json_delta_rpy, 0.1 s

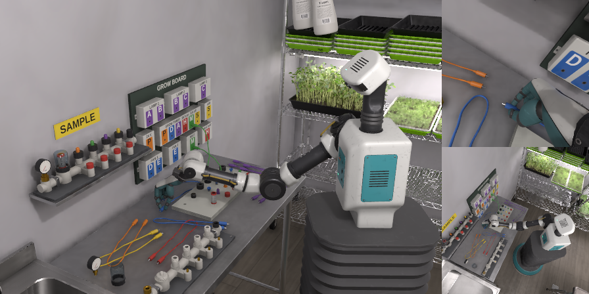R 685 -277 20, 9 24 -97, 93 -37 0, 0, tips 16 37 124, 16 58 125, 7 44 63, -10 42 56, -22 41 52. Base. Camera 427 1309 975, 2 -92 -40, -100 -2 0

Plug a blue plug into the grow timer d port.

{"arm": {"position": {"x": -0.1, "y": 0.0, "z": -0.5}, "thumb": {"thumb_x": -0.5, "thumb_y": -6.5, "thumb_z": 2.0}, "index": {"index_x": -0.6, "index_y": 6.0, "index_z": 2.0}}}
